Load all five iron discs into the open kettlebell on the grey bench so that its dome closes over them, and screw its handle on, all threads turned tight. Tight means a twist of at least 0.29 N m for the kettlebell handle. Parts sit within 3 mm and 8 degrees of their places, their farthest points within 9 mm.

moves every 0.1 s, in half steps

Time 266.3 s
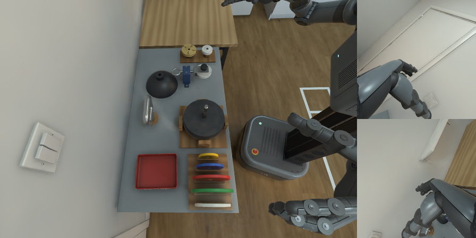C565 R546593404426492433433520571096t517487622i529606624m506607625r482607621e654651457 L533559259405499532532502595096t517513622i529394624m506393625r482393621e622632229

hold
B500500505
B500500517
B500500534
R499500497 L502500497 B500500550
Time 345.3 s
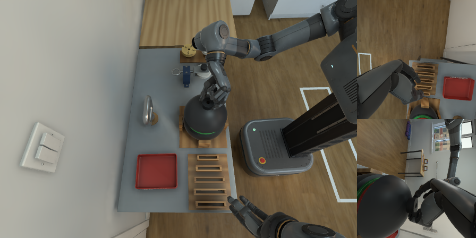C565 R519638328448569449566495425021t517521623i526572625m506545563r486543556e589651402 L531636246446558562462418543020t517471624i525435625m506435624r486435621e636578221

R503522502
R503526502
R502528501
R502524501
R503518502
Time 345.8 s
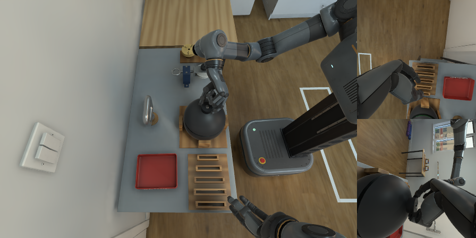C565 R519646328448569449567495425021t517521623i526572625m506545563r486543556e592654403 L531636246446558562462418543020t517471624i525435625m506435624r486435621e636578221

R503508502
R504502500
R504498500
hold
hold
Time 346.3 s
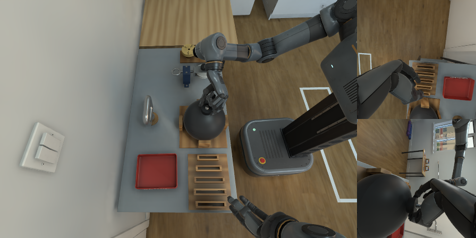C565 R519648328448569449566495425021t517521623i526572625m506545563r486543556e593655403 L531636246446558562462418543020t517471624i525435625m506435624r486435621e636578221

R502498501t504527492i498472490
Rt501510498i499490498
R502496501t500499500i500501500
Rt500499500i500501500
Rt500499500i500502500
Rt500499500i500502500
Rt500494500i500505500m500500502r500499502
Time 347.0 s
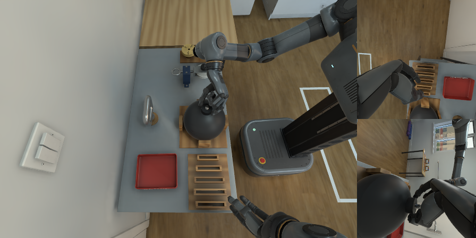C565 R520648328448568449567495425025t517518623i526575625m506545563r486543556e593655403 L531636246446557562462418543020t517471624i525435625m506435624r486435621e636578221

Rt500488500i501510500m500499505r500499505
Rt500487500i501512500m500500506r500499505
Rt500492500i501507500m500500506r500499505
Rt500497500m500500506r500499505
Rm500499505r500499505
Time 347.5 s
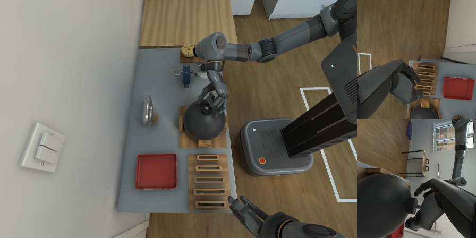C565 R520648328448569449567495425043t517506623i527587625m506544571r487541563e593655403 L531636246446557562462418543020t517471624i525435625m506435624r486435621e636578221

Rr500499504
R502498501m500500502
R502496501m500500501
R503492502
R504486505
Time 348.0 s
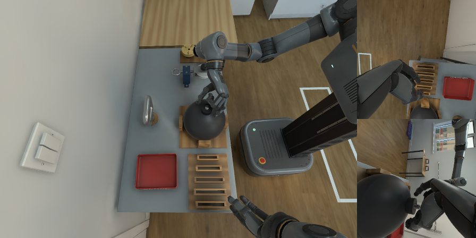C565 R520647328448569449567495425043t517506624i527587625m506544575r487540567e593655403 L531636246446557562462418543020t517471624i525435625m506435624r486435621e636578221

R507476508
R510464510e496494500
R514456512
R515454513
R512464511
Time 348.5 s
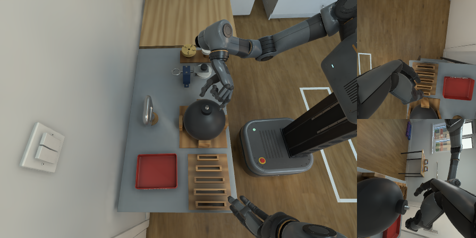C565 R522639331448568449566495425043t517506624i527587625m506544575r487540567e591653405 L531636246446557562462418543020t517471624i525435625m506435624r486435621e636577221

R508476507
R502488504
hold
hold
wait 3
R500502500
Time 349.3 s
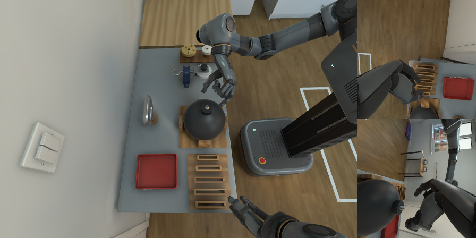C565 R524634332448569449567495425043t517506624i527587625m506544575r487540567e591652405 L531636246446557562462418543020t517471624i525435625m506435624r486435621e636577221

hold
hold
R500500500
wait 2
Rt500498500i500503500m500500504r500500501
Rt500493501i501509501m500504521r500499513
Rt500486499i501513500m500525541r500513540
